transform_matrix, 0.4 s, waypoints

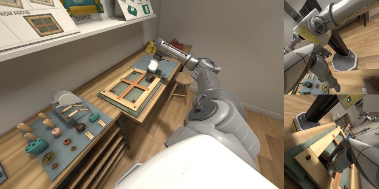R 582 -492 38, 28 17 -95, -51 86 1, 5, tips 16 36 134, 17 66 135, 7 48 68, -11 46 60. L 306 361 218, 0 0 -100, 71 71 0, 104, tips 9 10 133, 25 -112 135, 6 -113 135, -11 -113 131. Base. Head -38 46. Camera 117 -50 501, 54 -43 -72, -62 -78 0
right matrix: -0.816 -0.507 0.278 0.582 -0.477 0.862 0.170 -0.492 -0.326 0.006 -0.945 0.038; gripper: 0.005; thumb: 0.016 0.036 0.134; index: 0.017 0.066 0.135; middle: 0.007 0.048 0.068; ring: -0.011 0.046 0.060
left matrix: -0.705 0.709 0.002 0.306 0.709 0.705 0.002 0.361 0.000 0.003 -1.000 0.218; gripper: 0.104; thumb: 0.009 0.010 0.133; index: 0.025 -0.112 0.135; middle: 0.006 -0.113 0.135; ring: -0.011 -0.113 0.131
base: 0.000 0.000 0.000
head: -0.669 0.800

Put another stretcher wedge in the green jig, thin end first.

right matrix: -0.820 -0.499 0.281 0.581 -0.464 0.866 0.186 -0.493 -0.336 0.022 -0.941 0.036; gripper: 0.000; thumb: 0.018 0.053 0.129; index: 0.020 0.050 0.129
left matrix: -0.705 0.709 0.002 0.306 0.709 0.705 0.001 0.361 -0.001 0.002 -1.000 0.218
